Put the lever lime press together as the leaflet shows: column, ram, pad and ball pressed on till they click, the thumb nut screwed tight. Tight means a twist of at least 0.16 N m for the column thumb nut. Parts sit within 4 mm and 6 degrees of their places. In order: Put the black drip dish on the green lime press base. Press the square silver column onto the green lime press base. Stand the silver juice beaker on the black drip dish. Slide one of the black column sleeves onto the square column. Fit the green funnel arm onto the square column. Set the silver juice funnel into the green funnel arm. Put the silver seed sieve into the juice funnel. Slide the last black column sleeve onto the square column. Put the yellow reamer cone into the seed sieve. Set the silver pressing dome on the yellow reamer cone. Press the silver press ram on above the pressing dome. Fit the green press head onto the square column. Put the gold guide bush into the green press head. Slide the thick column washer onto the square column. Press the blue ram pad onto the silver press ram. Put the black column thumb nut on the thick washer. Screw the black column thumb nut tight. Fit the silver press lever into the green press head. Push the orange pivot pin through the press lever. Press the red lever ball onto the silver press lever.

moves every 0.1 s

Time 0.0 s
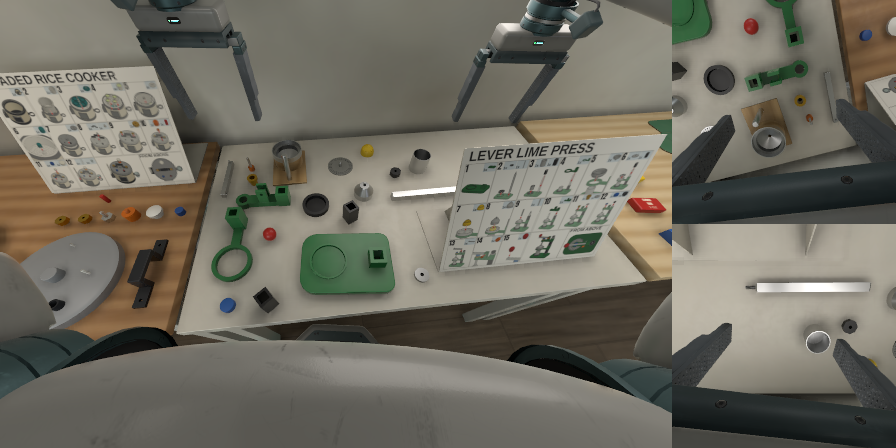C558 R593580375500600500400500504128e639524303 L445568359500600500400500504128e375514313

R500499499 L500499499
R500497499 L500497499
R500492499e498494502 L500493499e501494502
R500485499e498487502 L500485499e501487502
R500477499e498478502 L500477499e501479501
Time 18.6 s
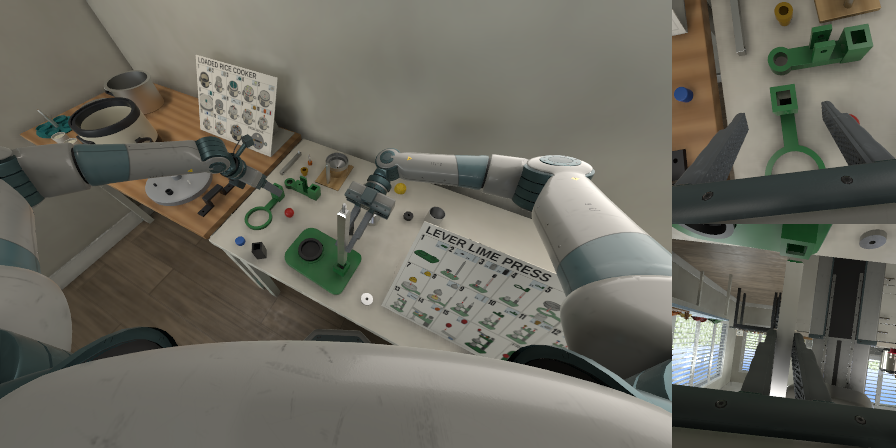C558 R507632312450535421584499446019e609582322 L442653385523589539586500449093e364563308

hold
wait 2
R501499499
hold
hold
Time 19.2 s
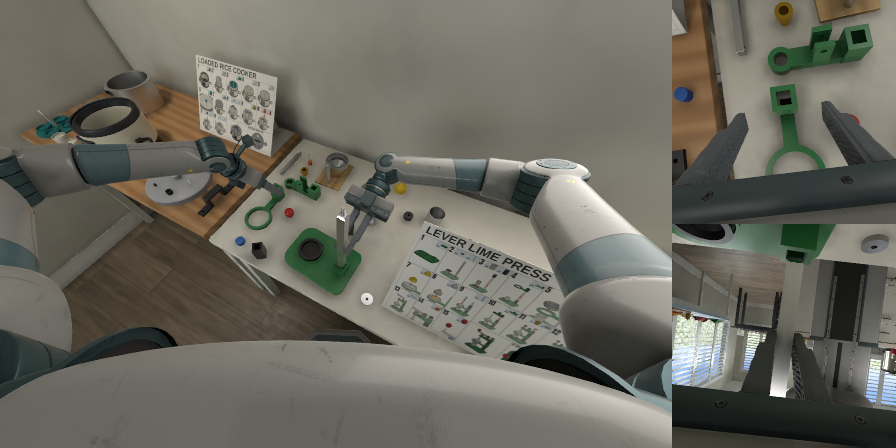C558 R506634312449534421584499446019e609583321 L442653384523589539586500449093e365563308

hold
R502498499 L502498499
L503498499
hold
R502499499
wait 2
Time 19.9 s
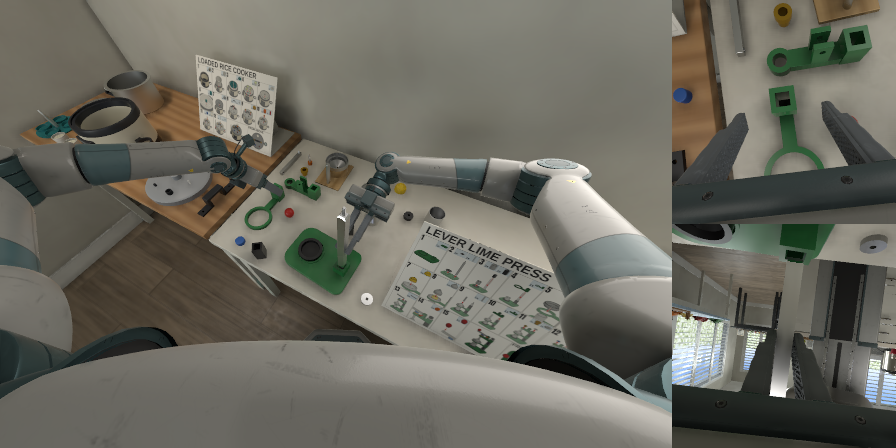C558 R507634312449534421584499446019e609583321 L443653385523589539586500449093e365563308

R502503500500501501500
R502507501
R502510501
R501510500
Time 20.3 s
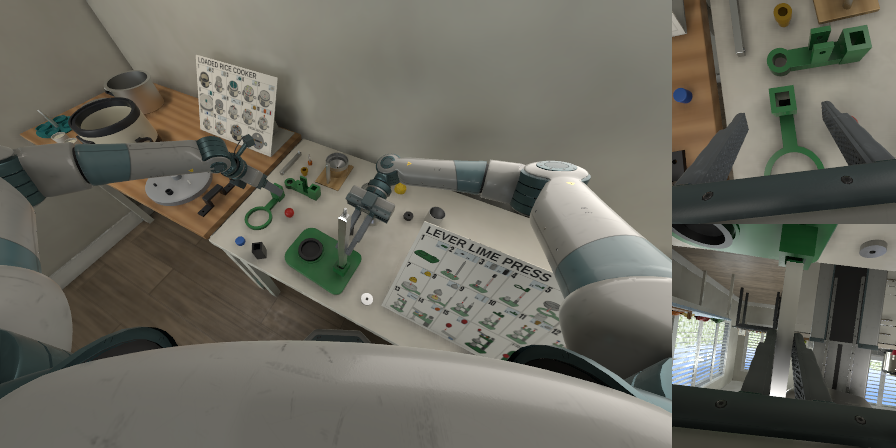C558 R507636312448534421584500445019e609584321 L443653385523589539586500449093e365563308

R501507499
hold
hold
hold
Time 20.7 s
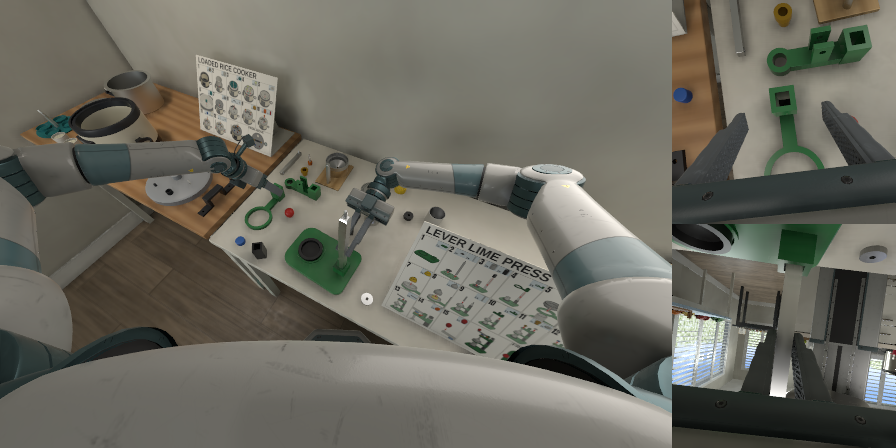C558 R507638312448533421584500445019e608586320 L443653385523589539586500449093e365563308

hold
hold
R501505500
R501510500
R501515500
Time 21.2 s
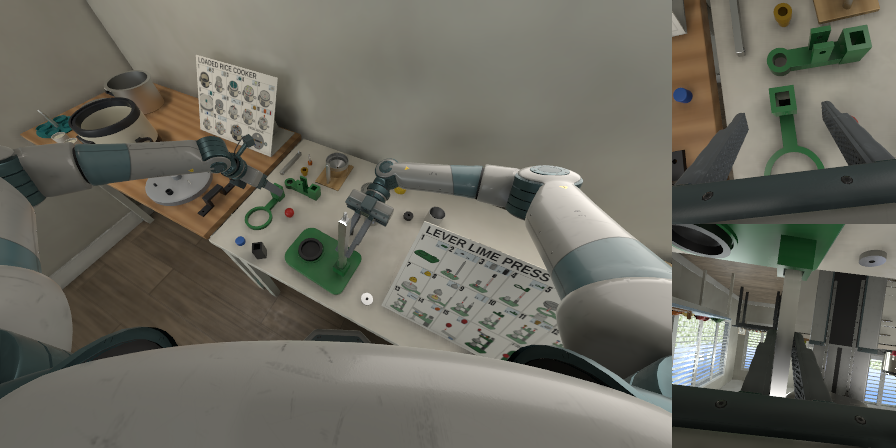C558 R507640312448533421584500445019e608587320 L443653385523589539586500449093e365563308

R501515499
R502513499
R502510499
R502506500
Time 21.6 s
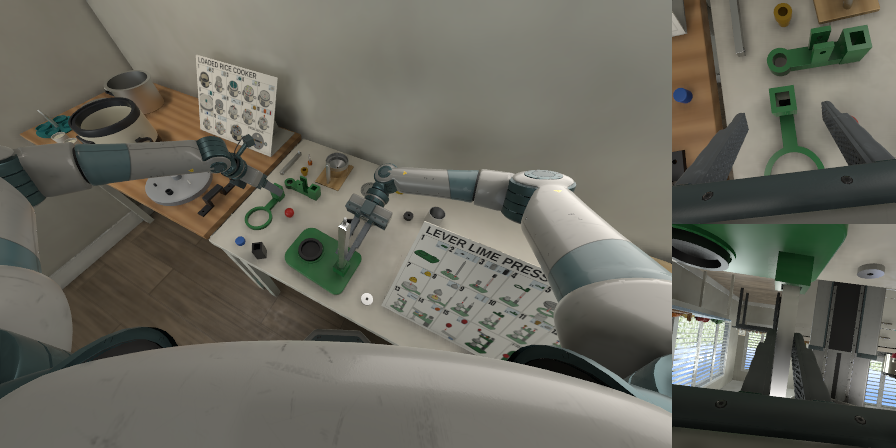C558 R507644312448533421584500445019e607589320 L443653385523589539586500449093e365563308

hold
R501502500
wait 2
R501505499
R501508499
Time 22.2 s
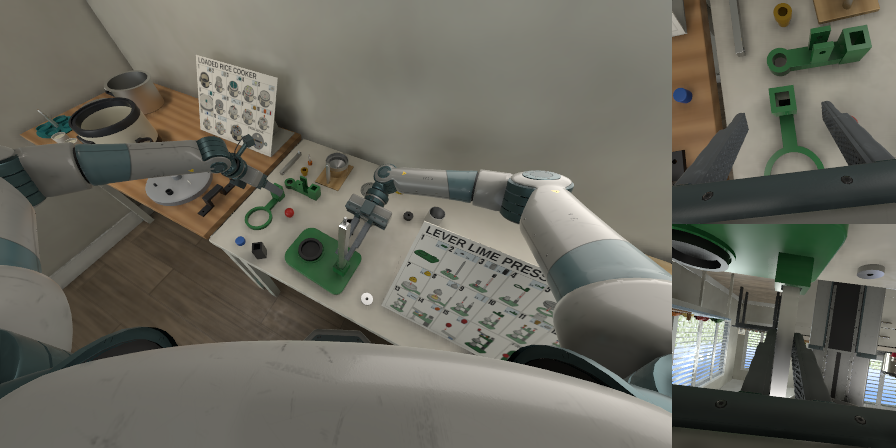C558 R507644312448533421584500445019e606589320 L443653385523589539586500449093e365563309

R501511499
R501513499
R501514499
hold
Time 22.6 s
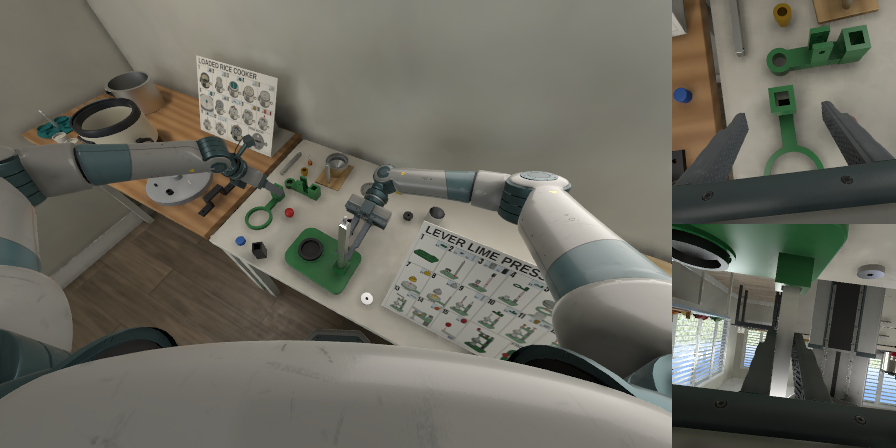C558 R507645313448532420584500446019e605590321 L443653385523589539586500449093e365564309

hold
hold
R501509499
R501505499
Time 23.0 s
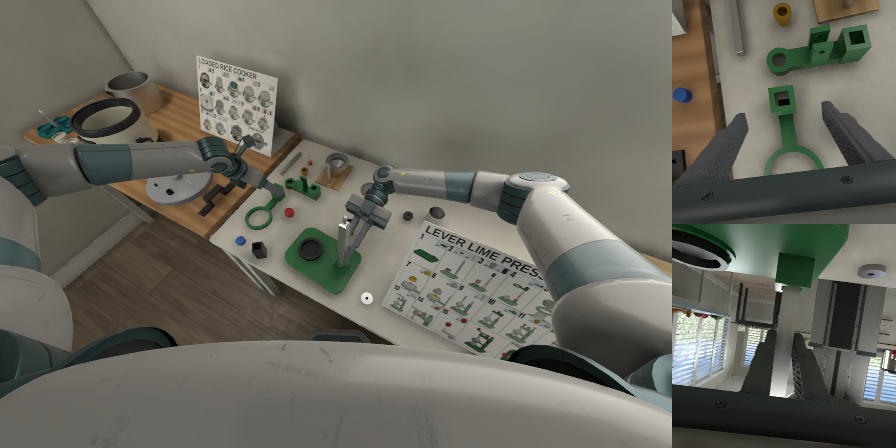C558 R507645313448531420584500446019e605591321 L443653385523589539586500449093e365564309

R502501499
R502496500
hold
R502495500
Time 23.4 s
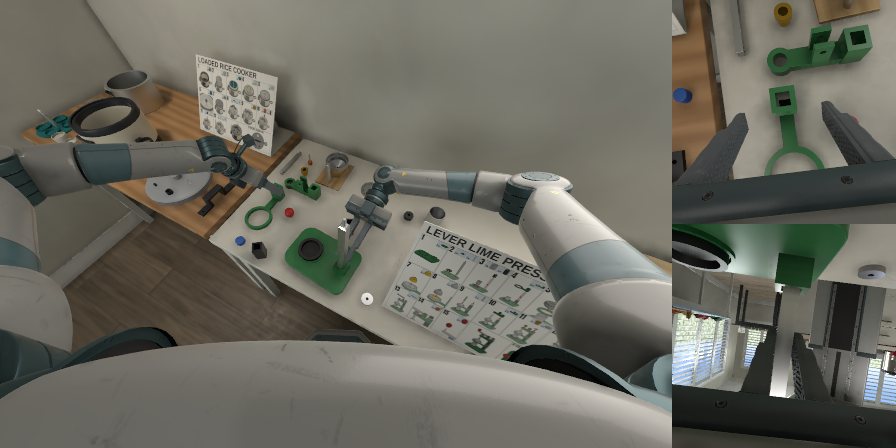C558 R507644312448532421584500445019e606590319 L443653385523589539586500449093e365563308

hold
hold
hold
R502496500501500500540
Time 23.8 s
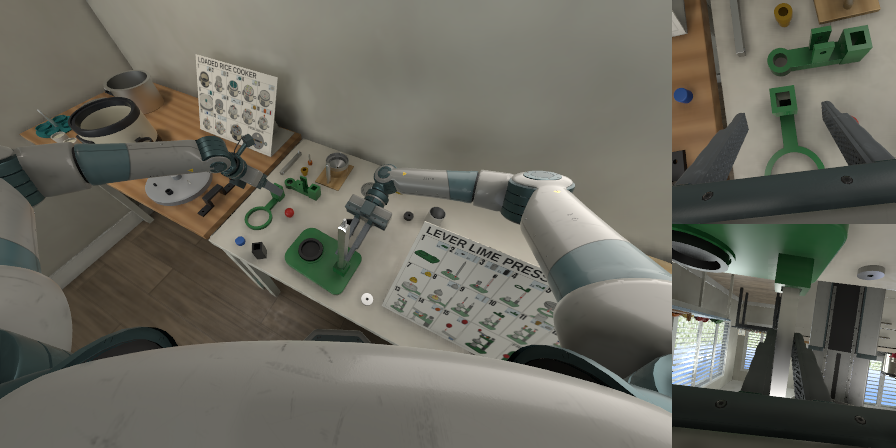C558 R507645312448533421584500445019e607589319 L443653384523589539586500449093e365563308

R502496500501500500540
R502497500501500499540
R501500499500500499524
hold
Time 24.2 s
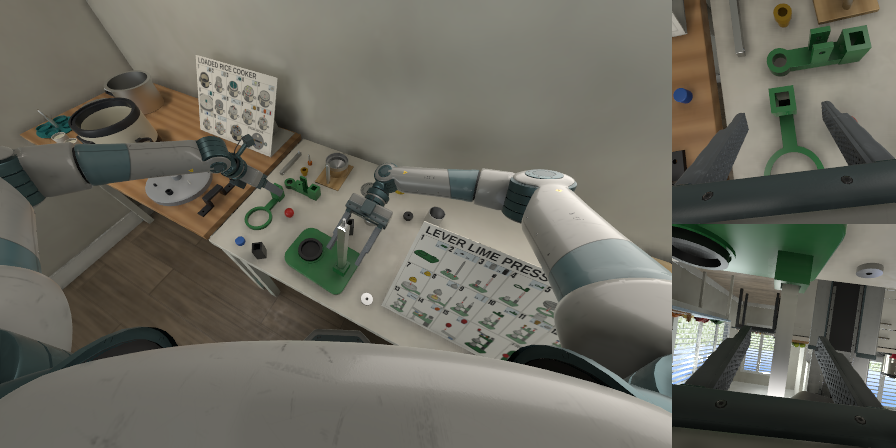C558 R507644312448534421584500445082e607589320 L443653385523589539586500449093e365563308

hold
R504497504
R510493513
R521491524502500499500
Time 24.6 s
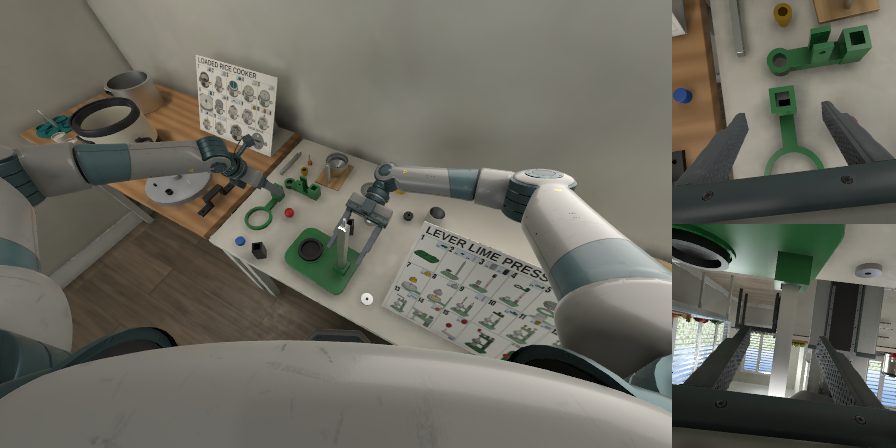C558 R508643313449534421584500445082e607588320 L443653385523589539586500449093e365563308

R535492533505499497500
R548496536510498494500
R557502535515497491500e518468503
R563507533519496489500e522464501
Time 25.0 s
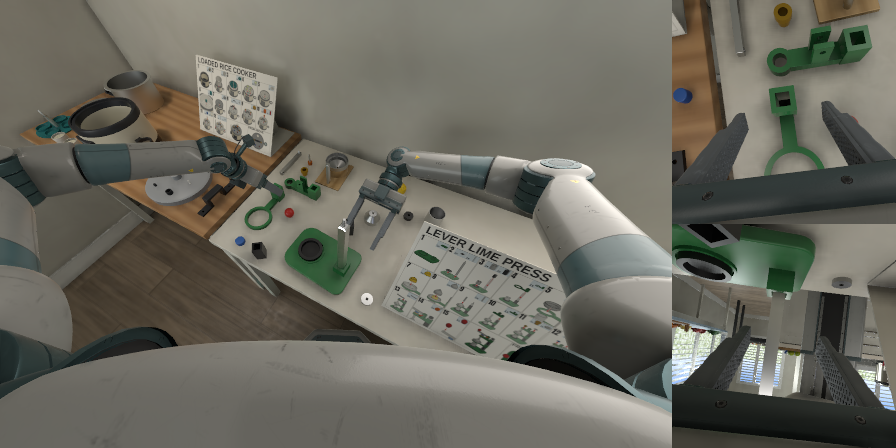C558 R521642324452543424584500446082e611581321 L443653385523589539586500449093e365563308

R565510532521495488500
R567510531523495487500
R567510532523495487500
R567510532523495487500
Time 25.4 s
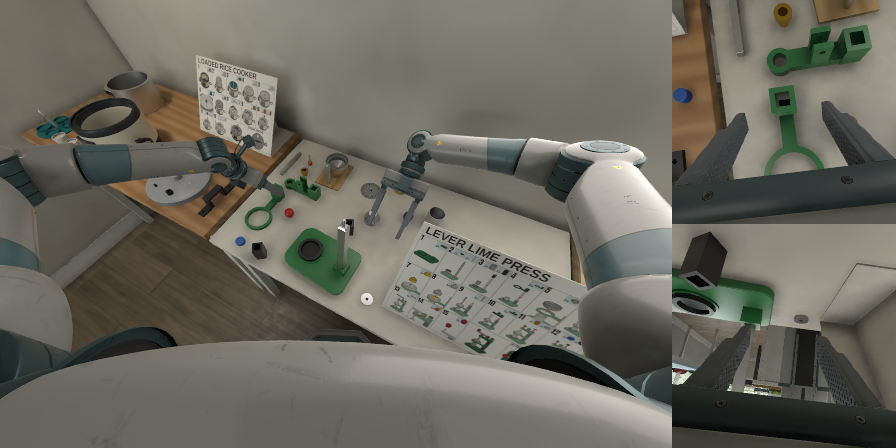C558 R541645334462565434587501451082e620570319 L443653385523589539586500449093e365563308

R567509533523494487500
R566509533524494487500
R566508534524494488500 L500499499
R566509534524495488500
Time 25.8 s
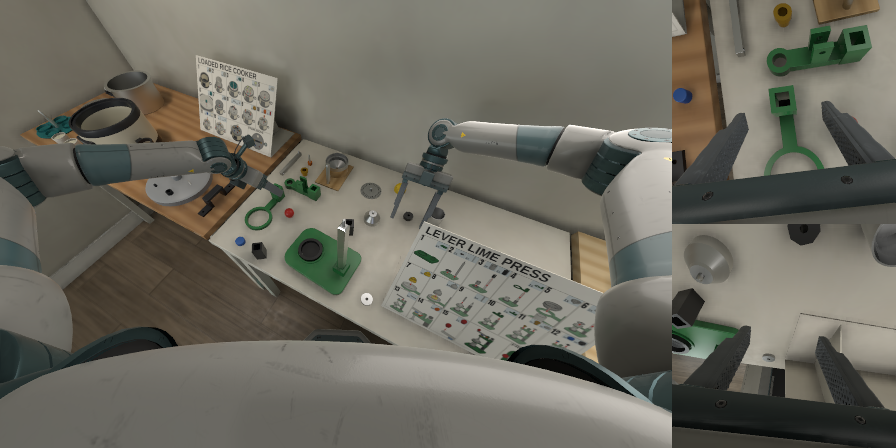C558 R559648343474582449589500455082e628562315 L443653385523589539586500449093e365563308

R567509534524495489500
R565509533524495490500e524484482
R561510531522495490500
R551509527519496492500
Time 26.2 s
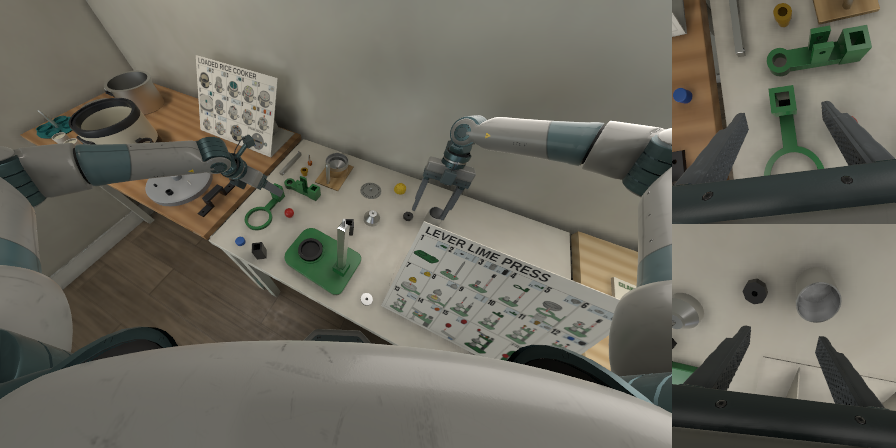C558 R582652356488596473592501461082e636557309 L443653385523589539586500449093e364563308

R539507521515497493500
R526505514510498496500
hold
R507501503503500499500
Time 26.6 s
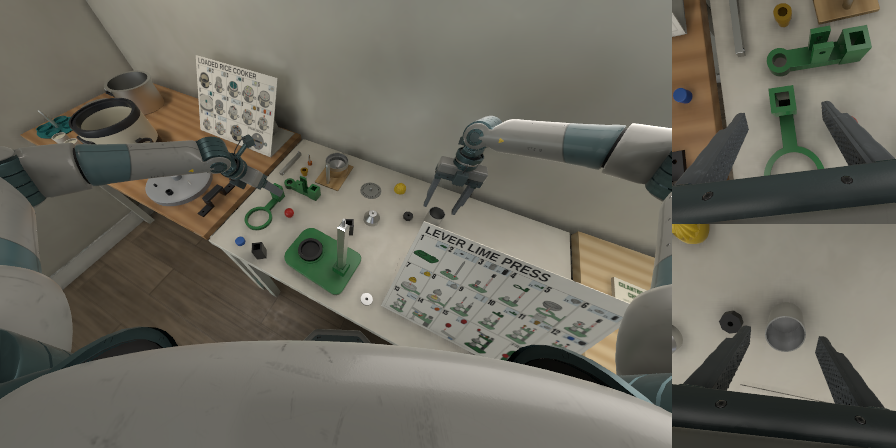C558 R592654361494599486593500464082e640555305 L443653385523589539586500449093e364563308

R502499500
hold
hold
hold
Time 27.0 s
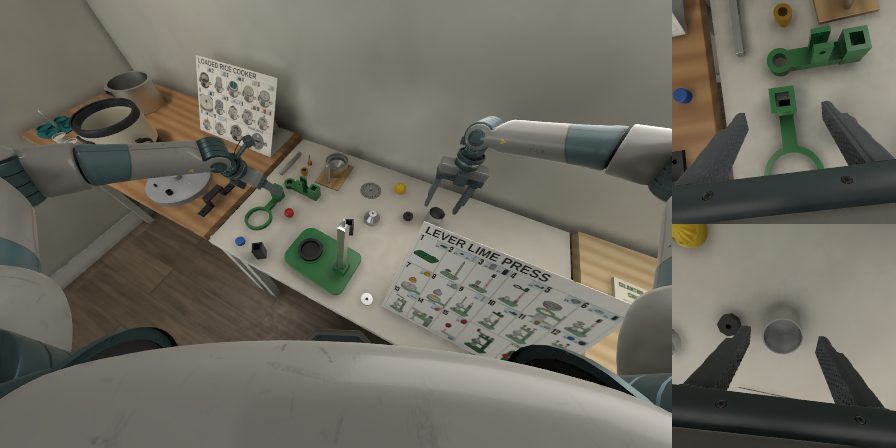C558 R593654362494599487593501463082e641555304 L443653385523589539586500449093e365563308

hold
hold
R499499499
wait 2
R498508498
R498516496
R498525495
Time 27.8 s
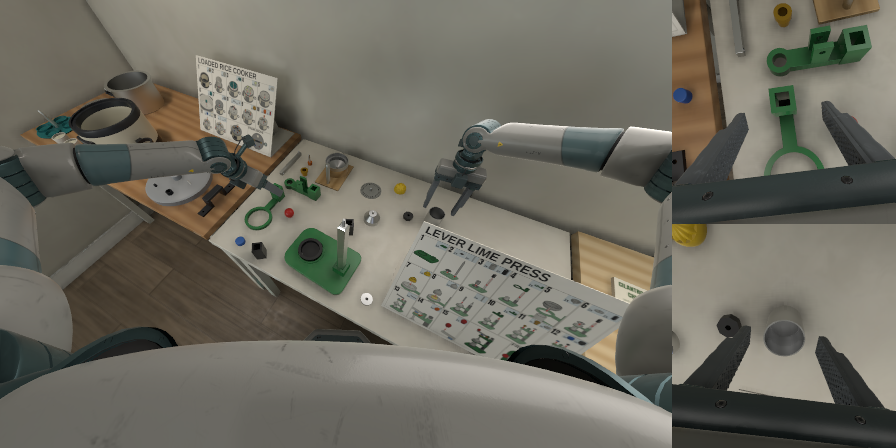C558 R592657361494599487593500463082e640556305 L443653385523589539586500449093e365563308

R498528495500499499500
R498527495
R498522496
R499515497
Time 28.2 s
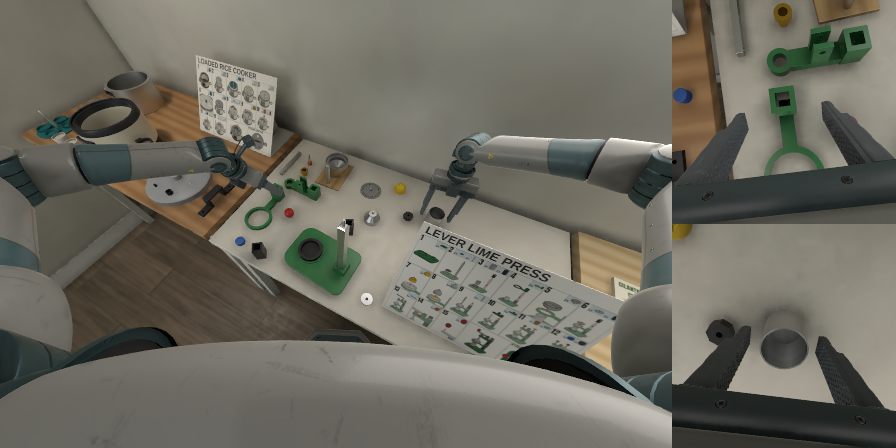C558 R592665360495599486593500464082e639561306 L443653385523589539586500449093e365563308

R499507498
hold
hold
hold
R500499499501500500468
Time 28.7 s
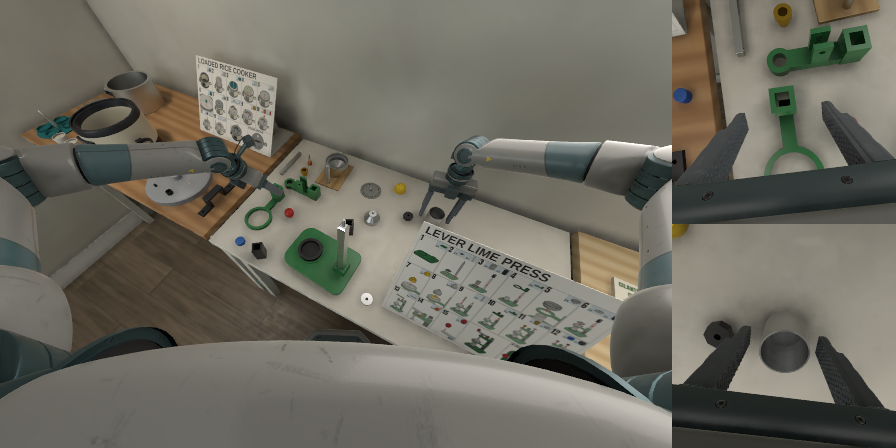C558 R591667360495599487593500464082e638562306 L443653385523589539586500449093e365563308

hold
hold
R500499499500500500500
R500497499
R497488498500500500494
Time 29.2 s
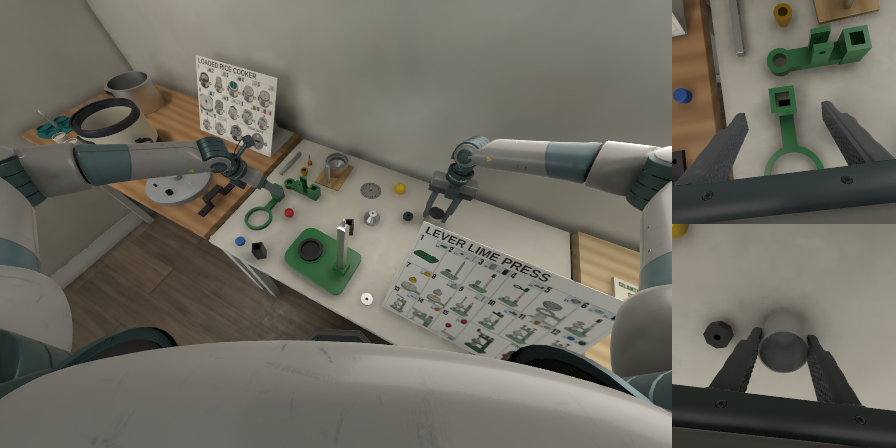C558 R591667360495599487593500464055e639562305 L443653385523589539586500449093e365563308

R492476497
R476467493e497483506
R460464488e491481512
R445465483
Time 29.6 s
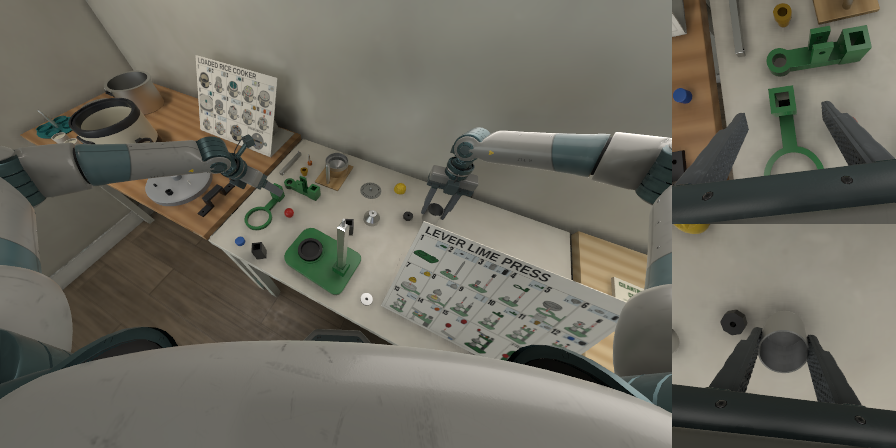C558 R586659359495599488593500464054e639557306 L443653385523589539586500449093e364563308

R436468481499499500500
R432471480
R431474479
R431477478
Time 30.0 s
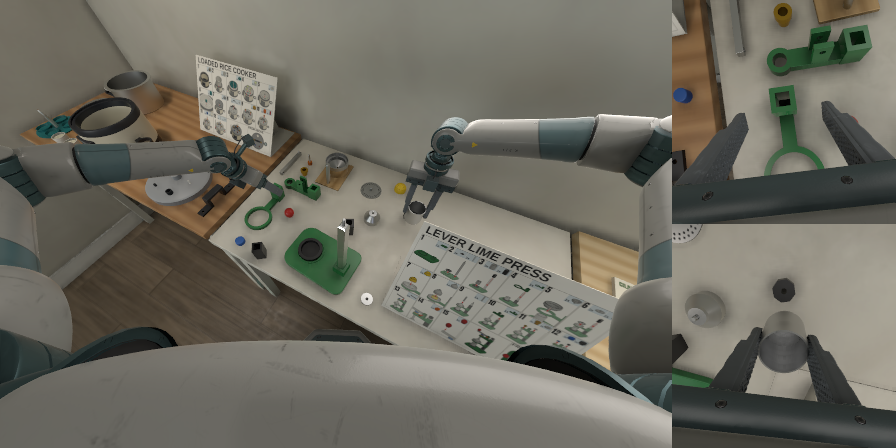C558 R565649353496599487594499465054e632553313 L443653385523589539586500449093e365563308

R430480478500499501500e462492529
R429483478e457495530
R428486478500498501500e452495531
R428490478e449500530
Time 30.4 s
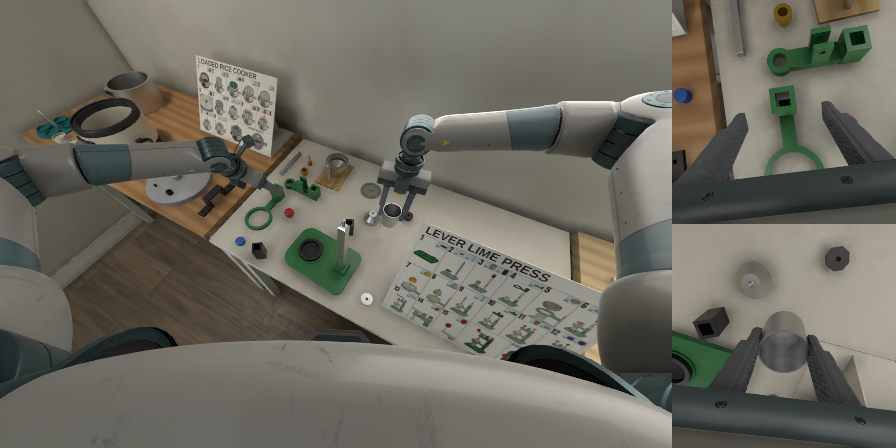C558 R543644347496599487594500466054e620552322 L443653385523589539586500449093e365564308

R428493478 Le502499503
R427496478500499500500
R427499478500499500500
R428504478
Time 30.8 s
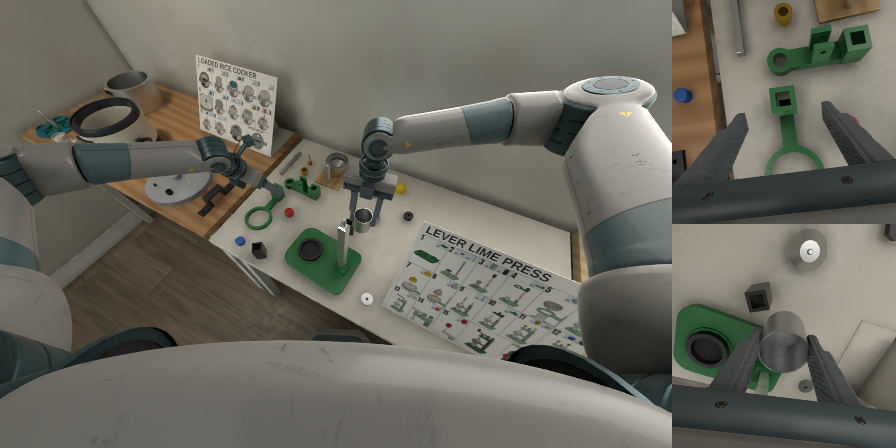C558 R520642340496599487594499467054e603551331 L443653385523589539586500449093e365563308

R428507478500499501500
R429510478500499501500
R430512478500499501500
R435515479
